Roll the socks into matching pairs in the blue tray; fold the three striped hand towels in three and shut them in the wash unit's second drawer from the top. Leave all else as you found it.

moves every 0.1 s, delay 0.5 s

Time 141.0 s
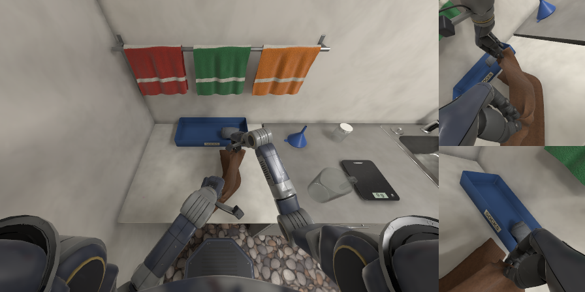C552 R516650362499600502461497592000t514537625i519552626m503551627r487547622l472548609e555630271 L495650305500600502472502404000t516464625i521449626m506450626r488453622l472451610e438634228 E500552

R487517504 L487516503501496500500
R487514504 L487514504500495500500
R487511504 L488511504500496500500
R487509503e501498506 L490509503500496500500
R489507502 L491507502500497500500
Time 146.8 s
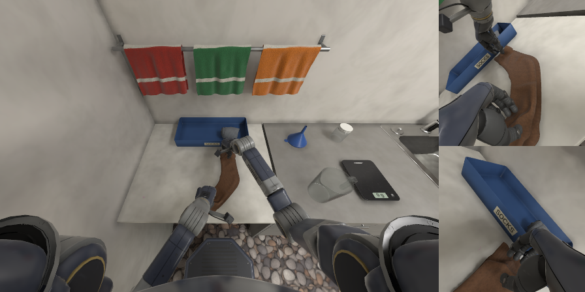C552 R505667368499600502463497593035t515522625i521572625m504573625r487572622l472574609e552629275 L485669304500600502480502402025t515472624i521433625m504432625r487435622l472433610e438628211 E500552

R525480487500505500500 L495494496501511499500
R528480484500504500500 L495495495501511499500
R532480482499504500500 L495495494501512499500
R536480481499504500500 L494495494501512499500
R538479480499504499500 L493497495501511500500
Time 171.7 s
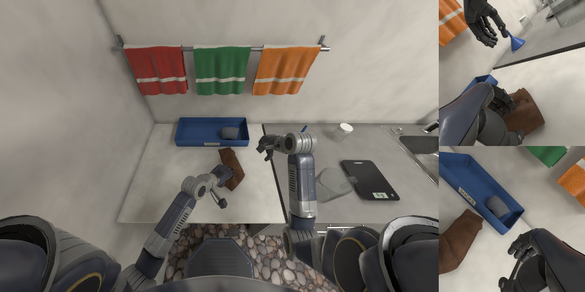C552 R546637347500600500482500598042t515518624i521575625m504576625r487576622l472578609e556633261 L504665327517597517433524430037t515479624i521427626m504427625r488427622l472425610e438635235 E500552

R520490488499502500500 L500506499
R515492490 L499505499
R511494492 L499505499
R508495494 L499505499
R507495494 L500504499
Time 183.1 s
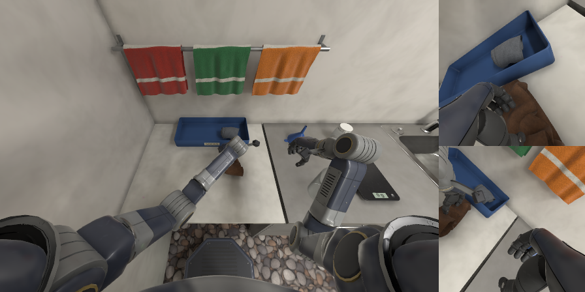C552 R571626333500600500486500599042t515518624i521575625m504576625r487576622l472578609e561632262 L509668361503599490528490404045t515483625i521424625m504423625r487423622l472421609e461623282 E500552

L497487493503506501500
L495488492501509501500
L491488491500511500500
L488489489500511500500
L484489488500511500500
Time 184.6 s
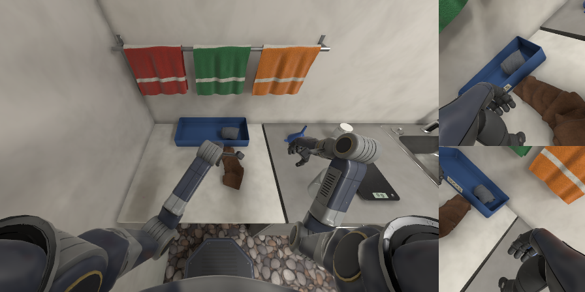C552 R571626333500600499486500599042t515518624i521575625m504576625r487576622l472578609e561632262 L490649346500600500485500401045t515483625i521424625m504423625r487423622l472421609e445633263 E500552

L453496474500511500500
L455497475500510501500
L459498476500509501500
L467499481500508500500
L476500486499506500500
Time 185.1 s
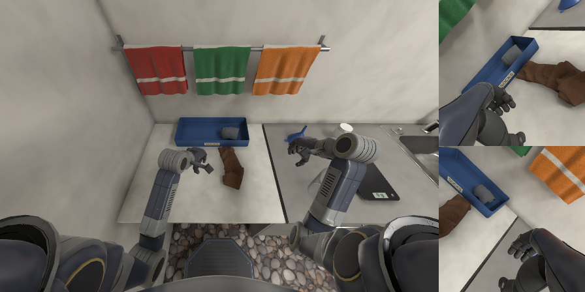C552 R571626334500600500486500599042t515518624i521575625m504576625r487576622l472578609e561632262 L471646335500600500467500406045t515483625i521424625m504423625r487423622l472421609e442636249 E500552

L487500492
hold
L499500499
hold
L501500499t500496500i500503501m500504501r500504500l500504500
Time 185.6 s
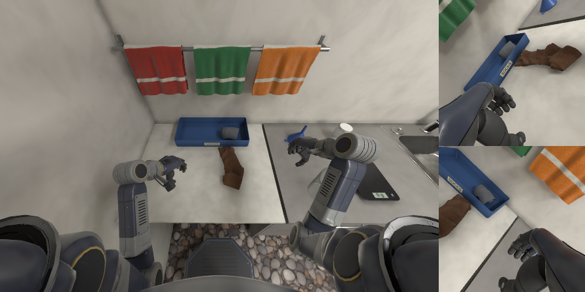C552 R571626334500600500486500599042t515518624i521575625m504576625r487576622l472578609e561632262 L449645323501600501451501413045t515483625i521424625m504423625r487423622l472421609e443635238 E500552

L509500499501499500500t500494499i500501500m500501500
L518501500502498499500t501484497i500507499m500503499l500503500
L528503500503498499500t500496500i500502500m500502500
L534504500503497499500t500491498i500506499m500504499
L539504500504497498500t499507501i500499500m500501500
L540505500505497498500i500498500
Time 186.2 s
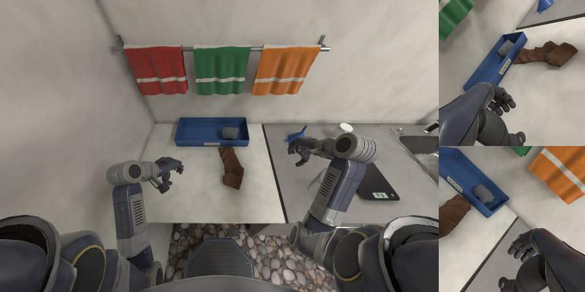C552 R571626334500600500486500599042t515518624i521575625m504576625r487576622l472578609e561632262 L447645322500600500450500413044t515482625i521424625m504424625r487424622l472422609e444635238 E500552

L539506500505497498500i500497501m500499501
L537507500504496497500
L535507500504496497500
L533508500505497498500
L530508500504497498500
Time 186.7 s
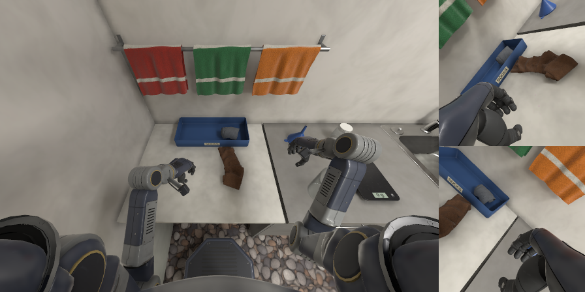C552 R571626334500600500486500599042t515518624i521575625m504576625r487576622l472578609e561632262 L463647323502600505454505411027t515471623i521430624m504428624r487427622l472425609e442635231 E500552

L528508500504497498500
L527509500503497499500
L526510499503497499500
L524510500
L522511500502498499500
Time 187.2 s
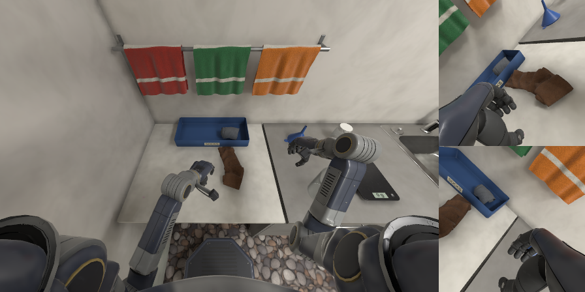C552 R571626334500600499486500599042t515518624i521575625m504576625r487576622l472578609e561632262 L484651324505599513461514409036t515478624i521427625m504427625r487427622l472425609e439634229 E500552

L520511500502497499500
L519512499502498499500
L517512500502498499500
L513511499502498499500
L509508499
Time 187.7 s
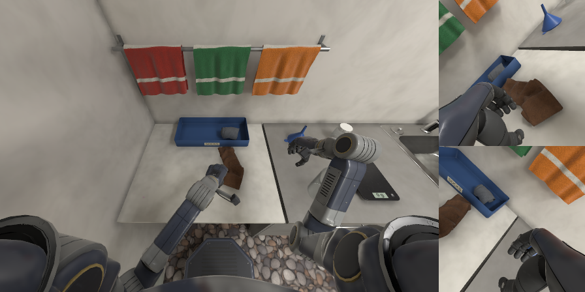C552 R571626334500600500486500599042t515518624i521575625m504576625r487576622l472578609e561632262 L499657324506598518466520408036t515479624i521427625m504427625r487427622l472425609e437635234 E500552

L506506499501499500500
L503503499
hold
hold
L499502499
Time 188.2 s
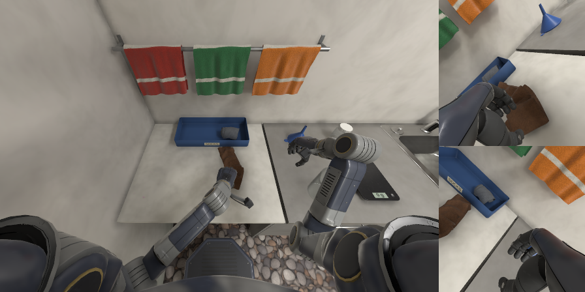C552 R571626334500600500486500599042t515518624i521575625m504576625r487576622l472578609e561632262 L509663325507597522470523407036t515479624i521427625m504427625r487427622l472425609e438635239 E500552

L499506500
L499510500
L500512500
L500512500
L499510499
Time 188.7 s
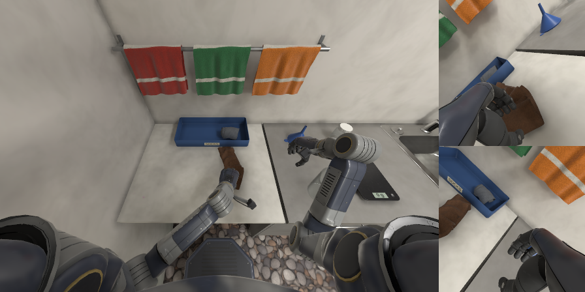C552 R571626334500600500486500599042t515518624i521575625m504576625r487576622l472578609e561632262 L510665325507597523471524407036t515479624i521427625m504427625r487427622l472425609e438636241 E500552

L499508499
L499506499
L499504499
hold
L499501499
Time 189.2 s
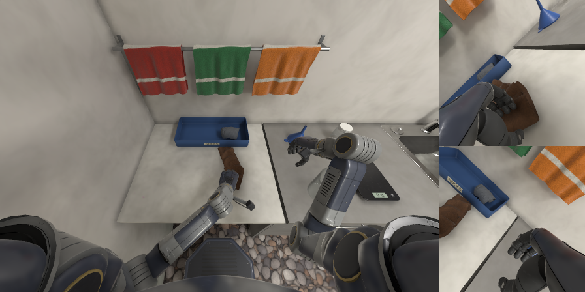C552 R571626334500600500486500599042t515518624i521575625m504576625r487576622l472578609e561632262 L511671326507597523471524407036t515479624i521427625m504427625r487427622l472425609e438635240 E500552

Lt500501500
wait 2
L500501500502500499500t500496501i500505500m500505500r500506500l500505500
L500501500504500498500
L500502501504500499500i500505500m500505500r500506500l500505500
L500502502505500499500t500495500i500506500m500505500r500506500l500505500
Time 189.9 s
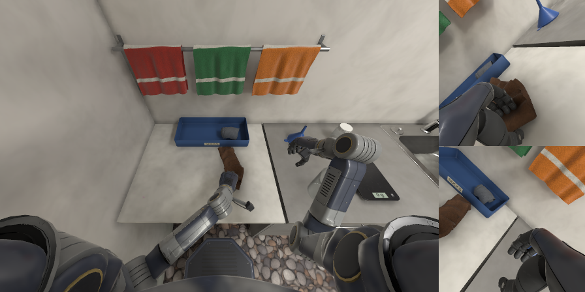C552 R571626334500600500486500599042t515518624i521575625m504576625r487576622l472578609e561632262 L510673326507597523471524407036t515478624i521427625m504427625r487427622l472425609e438635240 E500552

L500502502505500499500t500495500m500505500r500506500l500505500
L500502502505500498500t500495500i500506500m500505500r500506500l500505500
L500502502505500498500t500495500i500506500m500506500r500506500l500505500
L500502501504500499500t500495500i500506500m500505500r500506500l500505500
L500501501504500499500t500495500i500506500m500506500r500506500l500505500
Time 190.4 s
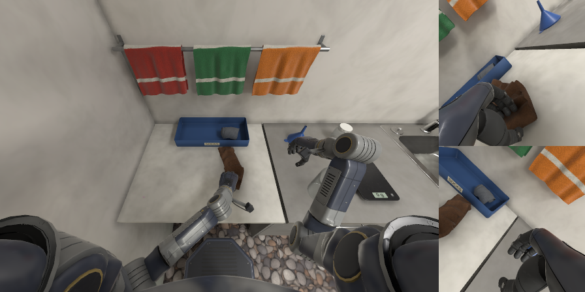C552 R571626334500600500486500599042t515518624i521575625m504576625r487576622l472578609e561632262 L511673327509596528471529409027t515475625i521433626m504433625r487433622l472430609e437635239 E500552

L500501501505500499500t500495500i500507500m500506500r500506499l501505500
Lt500495500i500507500m500506500r500506499l501506500
L500501500501500499500t500494500i500508499m500506500r500506500l500505500
Lt500493499i500508498m500507499r500505500l500505500
L499501499t500492499m500508499r500504500l500505500
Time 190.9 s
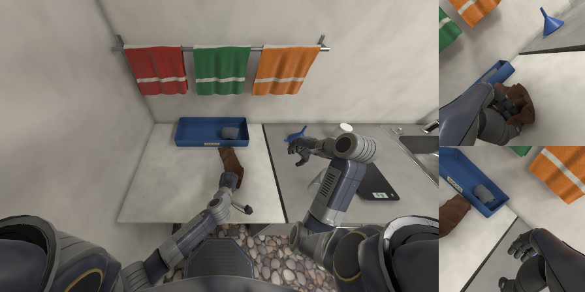C552 R571626334500600500486500599042t515518624i521575625m504576625r487576622l472578609e561632262 L511673328511593536472537411010t515466625i521441626m504441626r487443622l472438609e437635237 E500552

Lt501489497i499507498m501505498l500505500
Lt502476492i498513495m501507496
Lt504465484i498519491m501510493
Lt504463482i498521490m501512493
hold
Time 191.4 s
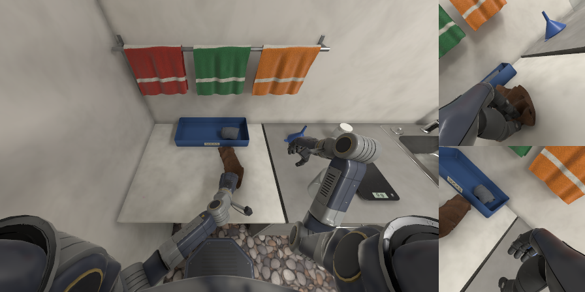C552 R571626334500600500486500599042t515518624i521575625m504576625r487576622l472578609e561632262 L512673329512591539473541413001t515464626i521448626m503447627r487451622l472447609e437635236 E500552

hold
L499499497500501500500t504465483
L498497495500503500500
L498495492499505500500
L497494490500507500500
L497495489500507500500
L497497488499505500500
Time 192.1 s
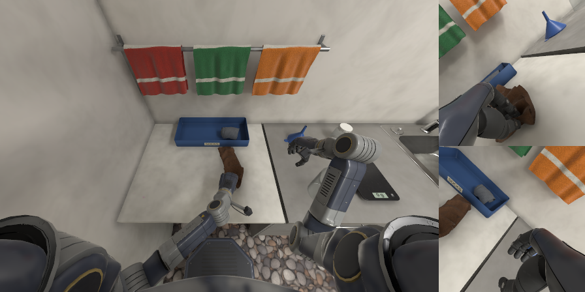C552 R571626334500600500486500599042t515518624i521575625m504576625r487576622l472578609e561632262 L512673329512591539473541413000t515461625i522448626m504447627r487452622l472451609e437635236 E500552

L498499487499505500500
L497499487499505501500
L497499485499506501500
L497499485500505500500
L498499486500505500500
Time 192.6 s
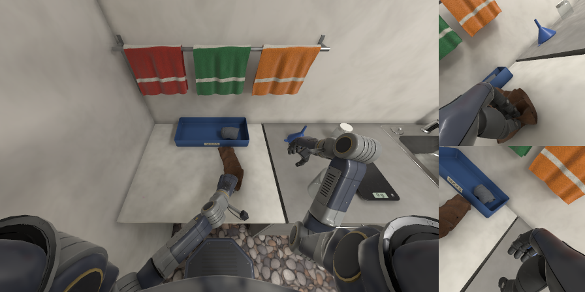C552 R571626334500600500486500599042t515518624i521575625m504576625r487576622l472578609e561632262 L511671325516592537464540416000t515461625i522448626m504448626r487453622l472451609e435634230 E500552

L498499487499504500500
L498500489499503500500
L498500492499503500500
hold
hold
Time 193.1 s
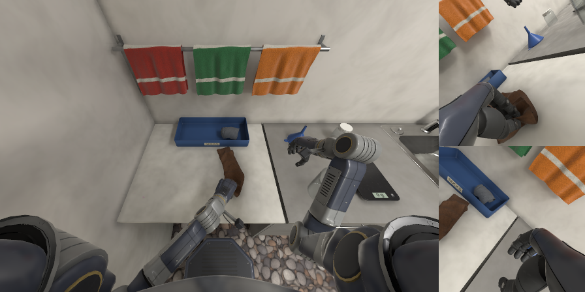C552 R571626334500600499486500599042t515518624i521575625m504576625r487576622l472578609e561632262 L510671317518592534456539419000t515461625i522448626m504448626r487453622l472451609e433632223 E500552

hold
hold
L500497500498499502500
L501494501496497503500
L502491503493496504500
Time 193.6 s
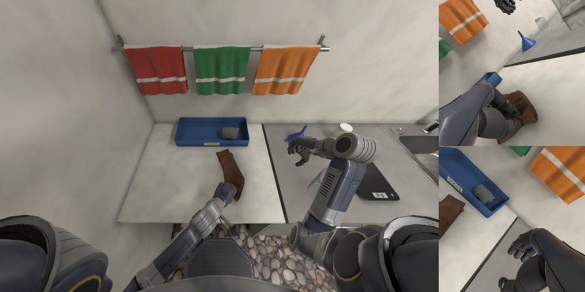C552 R571626334500600500486500599042t515518624i521575625m504576625r487576622l472578609e561632262 L509671313520593532451537421000t516461625i522448626m504448626r487453622l472451609e430631220 E500552

L502490505490495505500
L503490506489495506500
L503490507488494506500
L503490508488493506500
L504492509488493505500
L504494510489492504500
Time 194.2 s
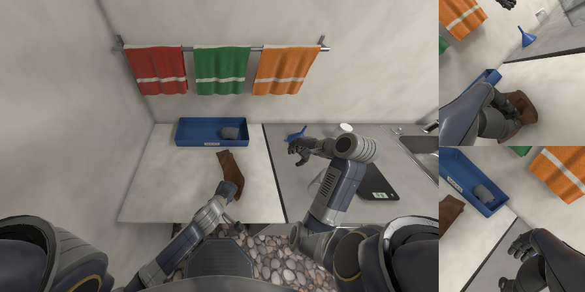C552 R571626334500600500486500599042t515518624i521575625m504576625r487576622l472578609e561632262 L509669314515595526453530417000t515461625i522448626m504448626r487453622l472451609e432632224 E500552

L504494511489490504500
L503495512489489503500
L503495514490489503500
L503496514490490503500
L503497514490490503500
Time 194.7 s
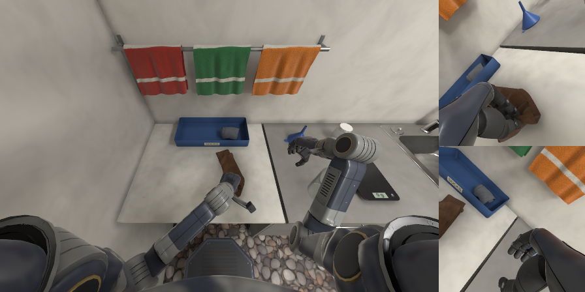C552 R571626334500600500486500599042t515518624i521575625m504576625r487576622l472578609e561632262 L511664317503600506461506408000t515461625i522448626m504448626r487453622l472451609e439636243 E500552

L502498514490489502500
L500499514490489501500
L499501514490489500500
L498502514490489499500m500510495e508489521
L498504514490489499500
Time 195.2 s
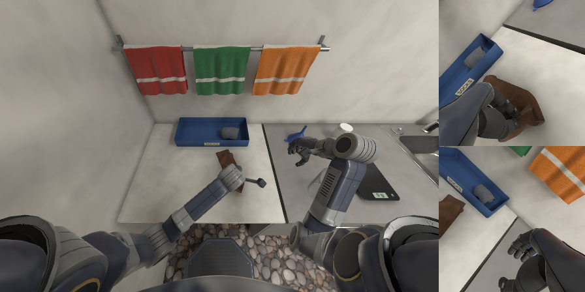C552 R571626334500600500486500599042t515518624i521575625m504576625r487576622l472578609e561632262 L513662324498599484482483403000t515461625i522448626m504448626r487453622l472451609e449632266 E500552

L497506514490489500500
L498506513490489499500
L498506513491490499500
L497507512492491499500
L497507511493493499500
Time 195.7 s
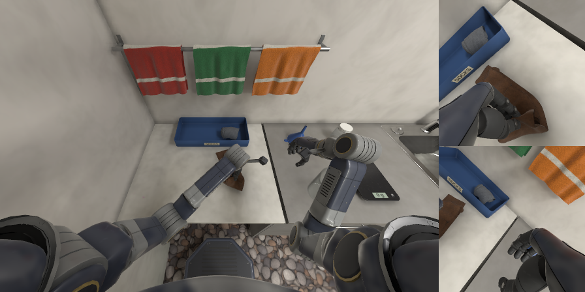C552 R571626333500600500486500599042t515518624i521575625m504576625r487576622l472578609e561632262 L514662331501594466501466406000t515461625i522449626m504449626r487453622l472451609e454628275 E500552

L496508509494495499500
L496507508495496499500
L496506506496497499500
L497504503498498499500
L498501501
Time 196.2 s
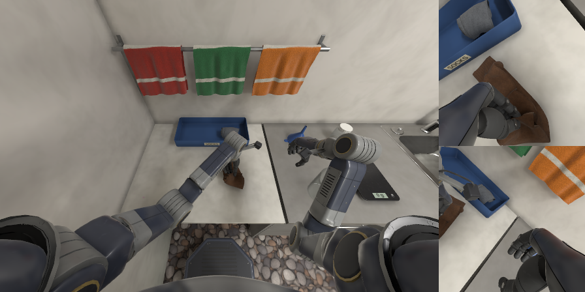C552 R571626333500600500486500599042t515518624i521575625m504576625r487576622l472578609e561632261 L513666339512585449519448417000t514461625i522449626m503450625r487453622l472451609e460621285 E500552

hold
hold
L498500501503500501500i497520491
L498499502507500502500t503478490i498510496m501501498r500493501l499494501
L498498502508499502500t501502498i499491500m501489500r499480502l498483501
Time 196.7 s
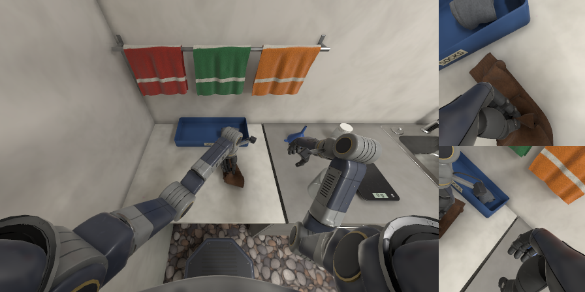C552 R571626333500600500486500599042t515518624i521575625m504576625r487576622l472578609e561632261 L512670342516581444523441422000t514461625i522449626m503450625r487453622l472451609e461619288 E500552

L498499502508499502500t501520500i500480500m501478500r499472501l499477500
L498499502508500503500t501524500i499480500m501481500r501481500l502479499
L498498502509499503500i500484499m501486500r501493498l502487499
L498499502509499502500t500507499m500493500r501497498
L498499502508500502500t500501500m500497500
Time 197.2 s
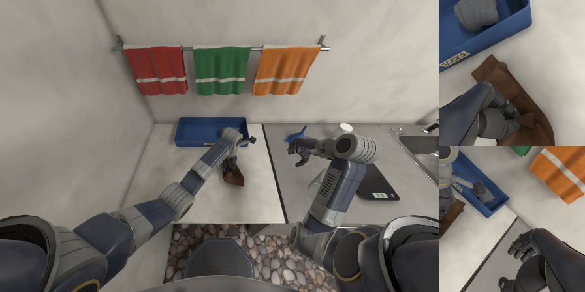C552 R571626333500600499486500599042t515518624i521575625m504576625r487576622l472578609e561632261 L512670343515584448524446419000t514461625i521448626m503449625r487451622l472449610e460620287 E500552

L498499503508500503500t500499500
L498499502508499503500
L498499502508499502500
L498499502508499502500
L497499502508500502500
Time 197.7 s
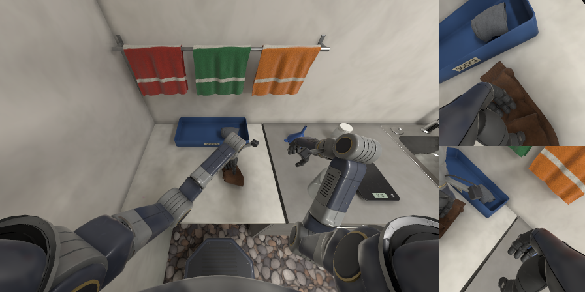C552 R571626333500600499486500599042t515518624i521575625m504576625r487576622l472578609e561632261 L511669346511592462527461412042t515483624i521426625m504425625r487427622l472423609e459623284 E500552

L498499502508500502500
L498499503509499503500
L498499502508499503500
L498499500505500501500
L499500499
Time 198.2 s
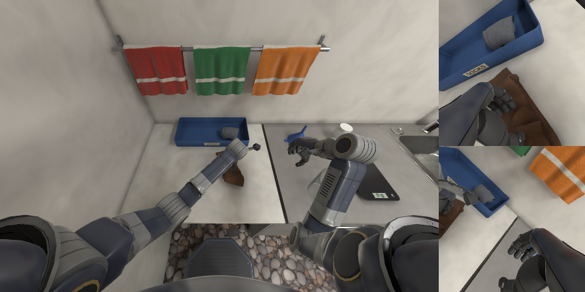C552 R571626333500600499486500599042t515518624i521575625m504576625r487576622l472578609e561632261 L510669348507597477530475408042t515482624i521425625m504425625r488424621l472422609e457625281 E500552

L499500499500500500500
hold
L499498499
L499495499501500500500
L499491499503500501500
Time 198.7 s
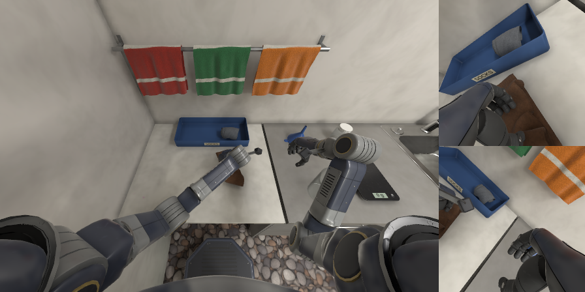C552 R571626333500600500486500599042t515518624i521575625m504576625r487576622l472578609e561632262 L509669350503599490531490405042t515482624i521425625m504425625r488424621l472422609e456626278 E500552

L500487498504500501500
L500485497505500502500
L500487496506501502500
L500491495507503501500
L500495494507507501500
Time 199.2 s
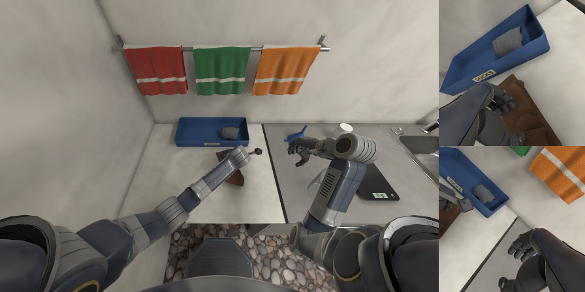C552 R571626333500600499486500599042t515518624i521575625m504576625r487576622l472578609e561632261 L509668350503600491531490405042t515482624i521425625m504425625r488424621l472422609e456626278 E500552

L500497492507510501500
L500498489507510501500
L501499486506510500500
L502499483506511500500
L503499481507511500500
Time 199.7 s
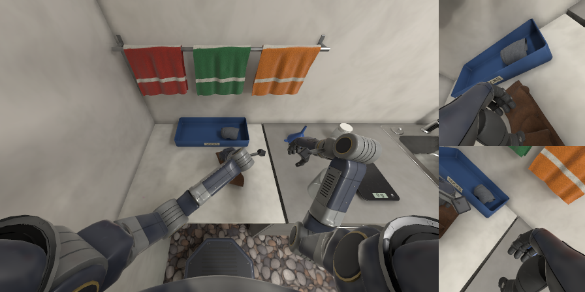C552 R571626333500600499486500599042t515518624i521575625m504576625r487576622l472578609e561632262 L510662349500600501529501404042t515482624i521425625m504425625r488424621l472422609e455627276 E500552

L503499479507511500500
L503499477507510501500
L503499477506509501500
L503500478505509500500
L502500482504507500500
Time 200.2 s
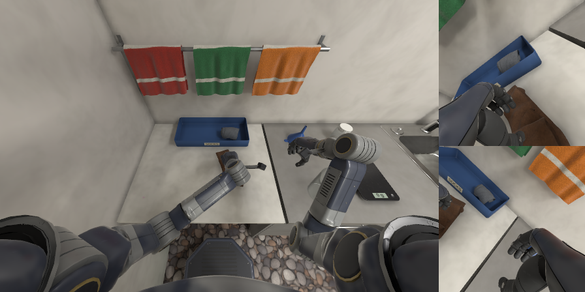C552 R571626333500600499486500599042t515518624i521575625m504576625r487576622l472578609e561632262 L511661344500599513510513401042t515482624i521425625m504425625r488424621l472422609e449632267 E500552

L501500487503505500500
L501500493
hold
hold
hold
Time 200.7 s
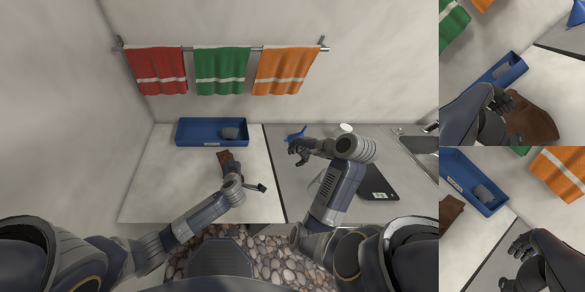C552 R571626334500600499486500599042t515518624i521575625m504576625r487576622l472578609e561632262 L513661333503597525491525404042t515482624i521425625m504425625r488424621l472422609e443635254 E500552

L498503500500501500500
L498507500500502500500
L498511501500504500500
L499513502500505500500
L499515501
